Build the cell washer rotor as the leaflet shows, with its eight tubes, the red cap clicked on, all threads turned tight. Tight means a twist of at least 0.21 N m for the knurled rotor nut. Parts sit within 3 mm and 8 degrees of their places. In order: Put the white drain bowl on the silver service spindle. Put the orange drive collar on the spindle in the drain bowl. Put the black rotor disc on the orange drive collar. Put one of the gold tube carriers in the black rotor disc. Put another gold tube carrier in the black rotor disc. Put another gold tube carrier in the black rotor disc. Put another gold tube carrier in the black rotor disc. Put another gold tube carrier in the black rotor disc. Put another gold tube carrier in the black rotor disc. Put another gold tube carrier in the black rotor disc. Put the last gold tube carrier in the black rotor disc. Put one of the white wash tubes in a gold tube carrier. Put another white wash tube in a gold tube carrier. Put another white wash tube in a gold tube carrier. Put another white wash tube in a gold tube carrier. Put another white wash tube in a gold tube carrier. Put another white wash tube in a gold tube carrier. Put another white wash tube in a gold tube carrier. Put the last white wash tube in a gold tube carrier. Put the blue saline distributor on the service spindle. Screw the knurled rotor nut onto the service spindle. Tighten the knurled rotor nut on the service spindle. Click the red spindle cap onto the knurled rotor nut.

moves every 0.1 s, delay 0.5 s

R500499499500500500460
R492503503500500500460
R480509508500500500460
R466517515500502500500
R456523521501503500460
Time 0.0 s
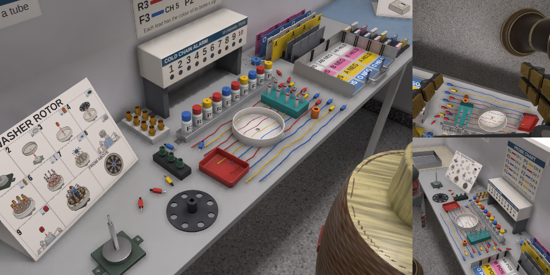C541 R653637478499600499462499407132e622499406

R450526524501504500460
R448527524501505501460
R448527524501506501460
R449528523501506501460
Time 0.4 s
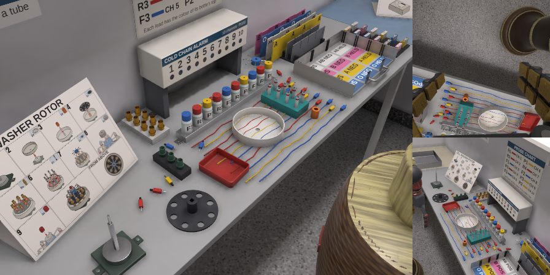C541 R648639481500600499462499408125e621499408

R450528523501506501460
R450528523501507501460
R450527524501507501462
R450527524501507501500
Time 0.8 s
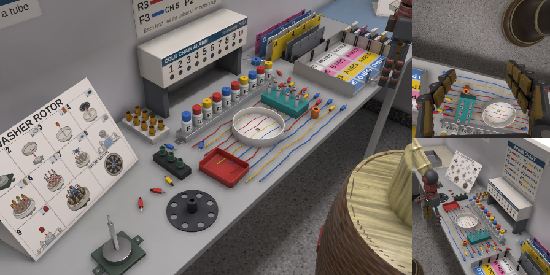C541 R628651491500600499456499410089e615505419

R450528523501507501500
R450529523502507501500
R450529523502507501500
R451529523501507501500
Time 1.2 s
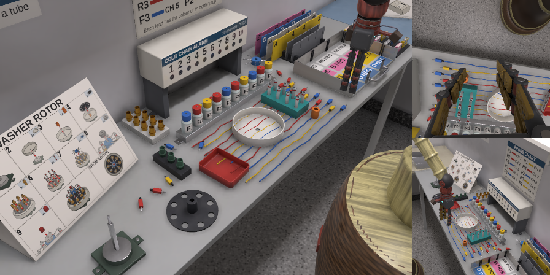C541 R607663501500600499447499415053e606514431

R451530524501506501500
R452531524501505501500
R458530520
R466527515502502501500
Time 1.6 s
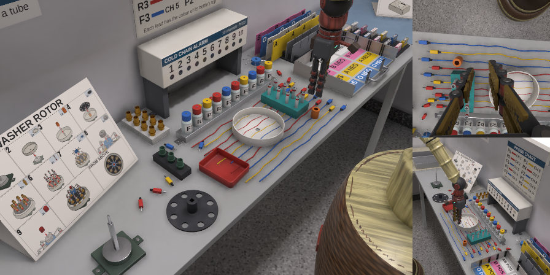C541 R586676511501600499439500421028e595525442

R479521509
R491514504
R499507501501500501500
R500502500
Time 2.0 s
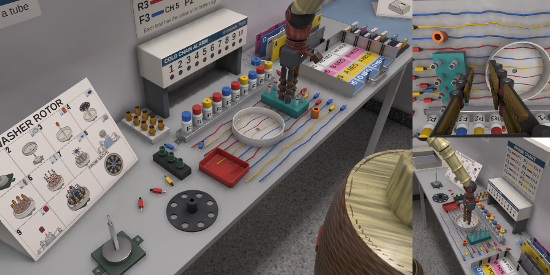C541 R566689521501600498433499426028e583540452

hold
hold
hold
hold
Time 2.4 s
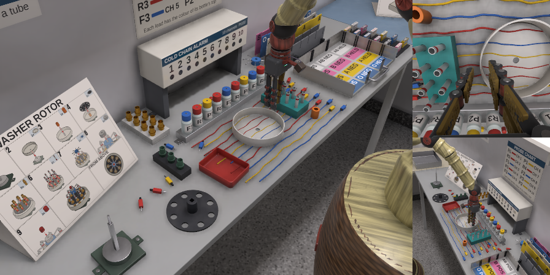C541 R558698525500600500432500427028e577550456

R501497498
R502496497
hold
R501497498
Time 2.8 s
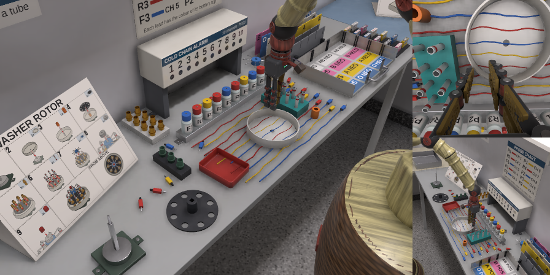C541 R558699525500600500432500427028e577551457

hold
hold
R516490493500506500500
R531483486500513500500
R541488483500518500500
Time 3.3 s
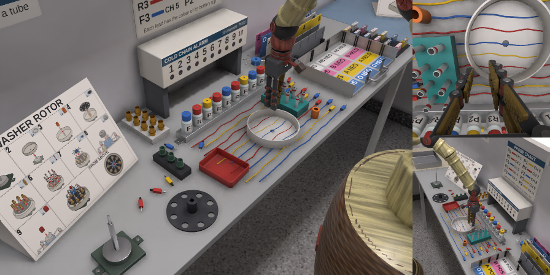C541 R558698525500600500432500427028e577550457

R539500482500518500500
R526511488500512500500
R509512496500505500500
R500509499
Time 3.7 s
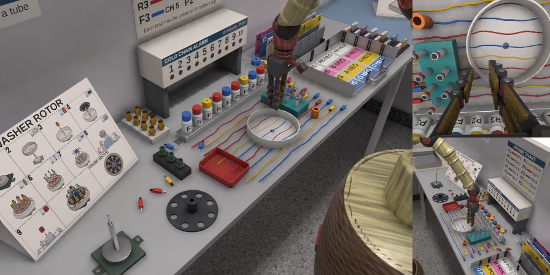C541 R562696523500600500428500431028e578549456

hold
hold
hold
hold
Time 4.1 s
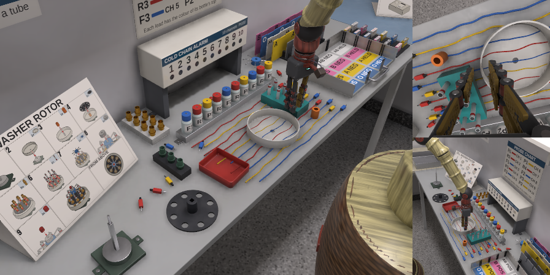C541 R575697518499600500415500447028e586544454

hold
R500506499500500499500
R499513499
R500518498
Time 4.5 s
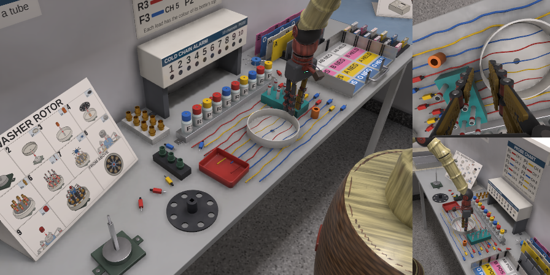C541 R574699518500600500415500447028e586546455

R501517499
R501516498
R501514498500500500472
R500508499
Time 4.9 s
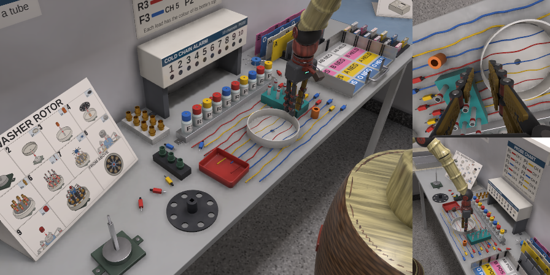C541 R574701518501600500415500447028e586547456

hold
hold
R501497498
hold
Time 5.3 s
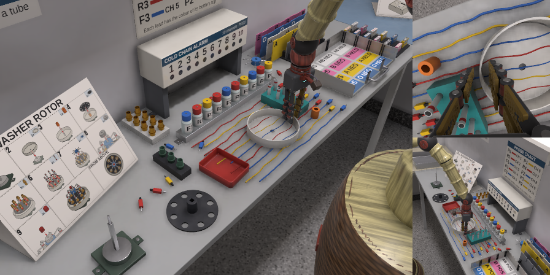C541 R574709518501600499415500447028e585553458

hold
hold
hold
hold
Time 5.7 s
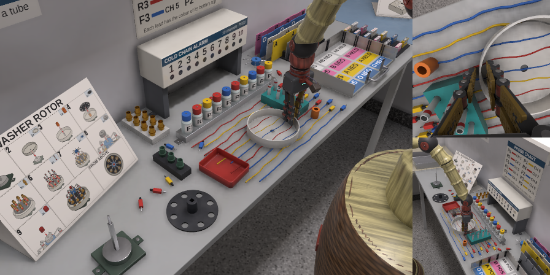C541 R574710518501600499415501447016e585555459

R500496498
R496485494
R489472487
R477464475
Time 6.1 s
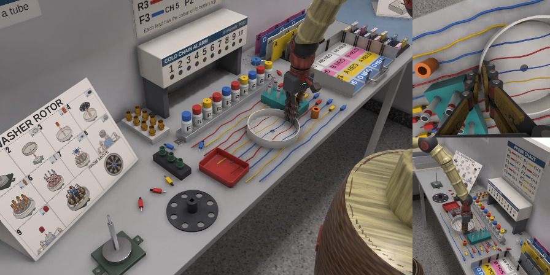C541 R574710518501600499415500447005e585555459

R467464462
R461468456
R459471455
R458475455
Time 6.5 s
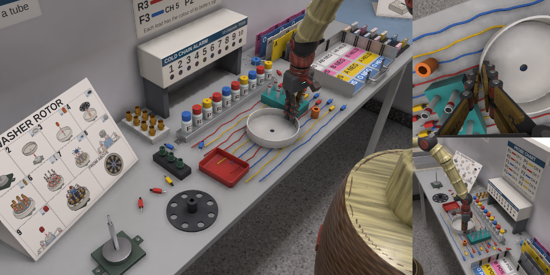C541 R573707517501600500415501447004e585553458

R458477454
R458477454
R457478453
R457479452
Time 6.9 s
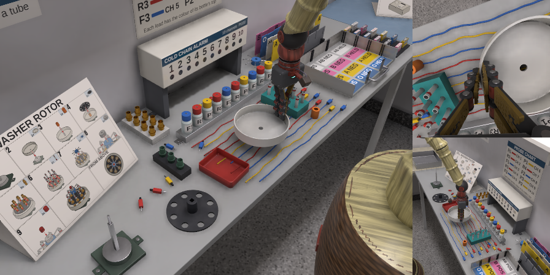C541 R559693502502600501415502447004e578538447

R457480452
R456480453
R456481452
R456482452
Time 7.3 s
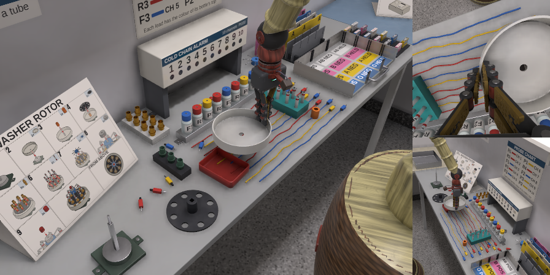C541 R542684484502600501415502447004e568528434

R456482452
R456482452
R456483452
R456484451
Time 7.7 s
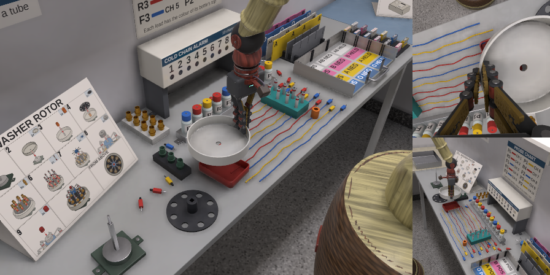C541 R524677464502600501415502447004e559520421

R455485452
R455485452
R455486452
R455487452
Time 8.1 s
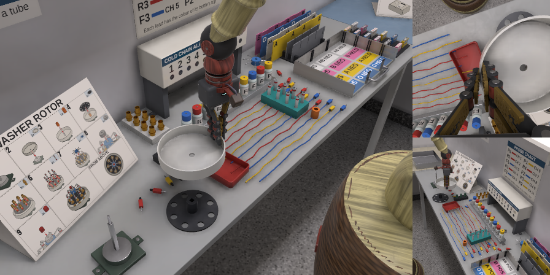C541 R508671447502600501415502447004e552515407

R456489452
R457492454
R461495458
R469499467
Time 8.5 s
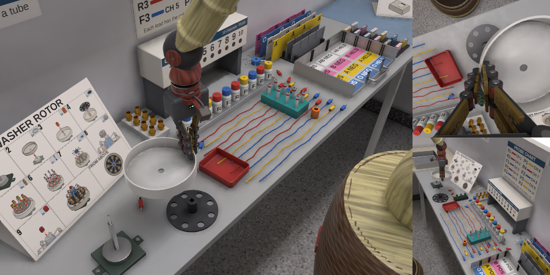C541 R487665425503600501415503447004e545513395

R478502477
R488505488
R495507495499500502500
R499506499
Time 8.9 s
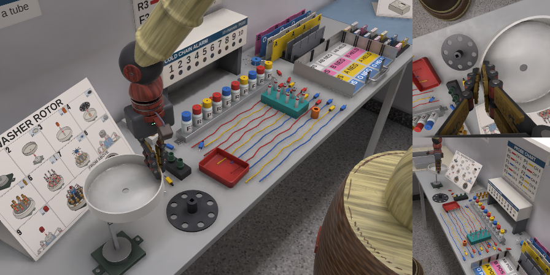C541 R469661406503600501415503447004e538515385

R501504500
hold
hold
hold
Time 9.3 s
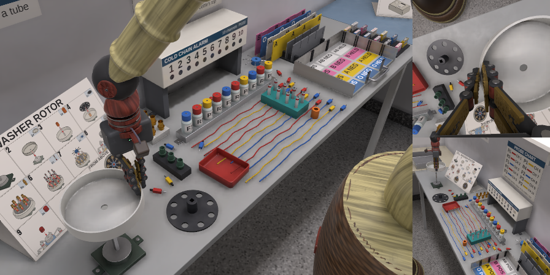C541 R461663397503600500415502447004e532518380

hold
hold
R501498500
R501498501
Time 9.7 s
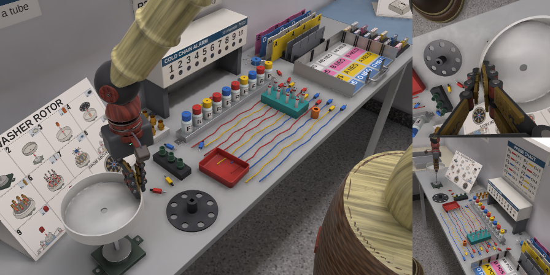C541 R461665397502600500415501447004e531519380

hold
R502498502
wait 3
R504506500499500502500
R507515501498500502500
R507520501
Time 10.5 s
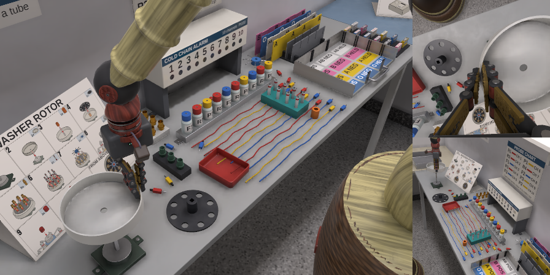C541 R461666397502600500415501447004e530519380

R503518501
R501514500500500501500
R502511500
R502507500
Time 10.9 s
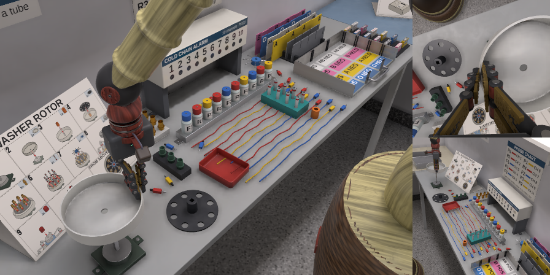C541 R461668397501600499415500447004e530520380

R502505501
hold
hold
hold
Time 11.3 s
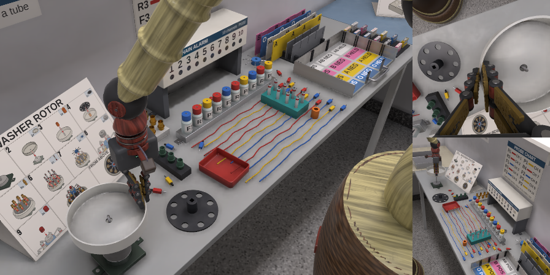C541 R462675397500600499415500447004e527524382

hold
R502512500
R501526500
R501537500
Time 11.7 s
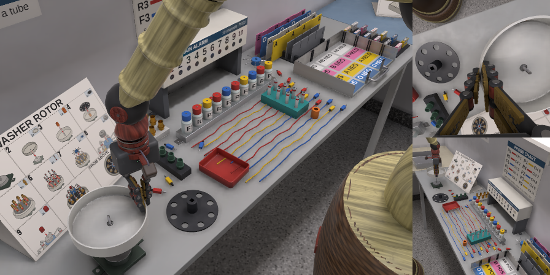C541 R462678397500600499415499447004e526526382

R500537501
R502535501
R502530501
R502522500
R502515500500500501516
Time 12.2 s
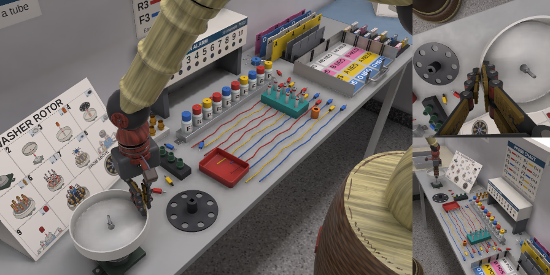C541 R463683397500600499415500447004e523529383

hold
R501500500
hold
hold
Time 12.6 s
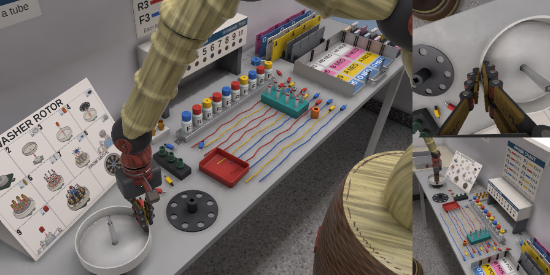C541 R462699397500600499415500447004e517540385

hold
R502496501
R502484501
R501471501
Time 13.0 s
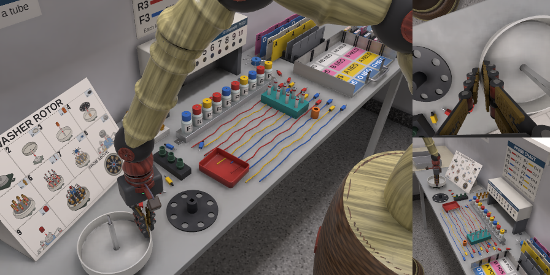C541 R462703397500600499415499447009e515543385

R501460500
R502457500
R501461501
R502469501
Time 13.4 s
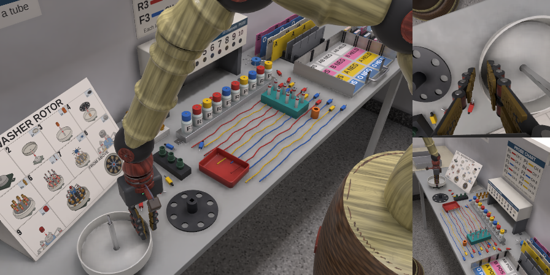C541 R462703397500600499415499447022e515543385

R501482501
hold
hold
hold
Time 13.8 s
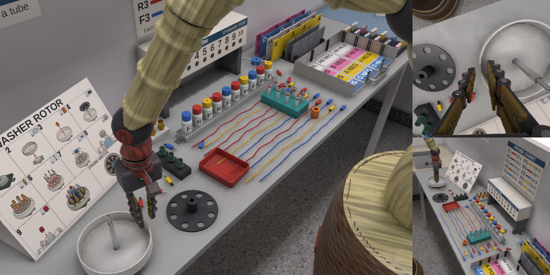C541 R462689397499600499415498447022e521533383

R502498500
B503492500
B509479500
B515466500
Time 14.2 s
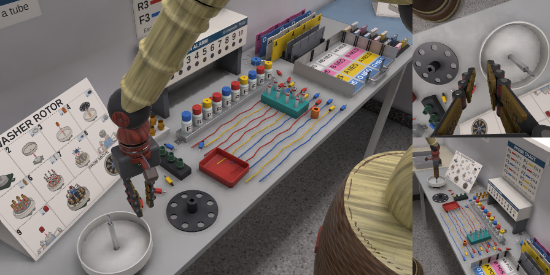C541 R462681397499600499415499447022e525528383

B519455500
B522448500
B523445501
B522448500
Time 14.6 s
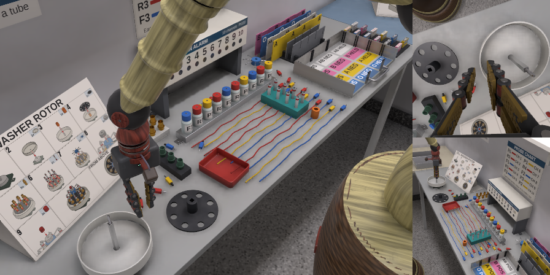C541 R462681397500600499415499447022e525528384

B519456500
B514468500
B508482500
hold
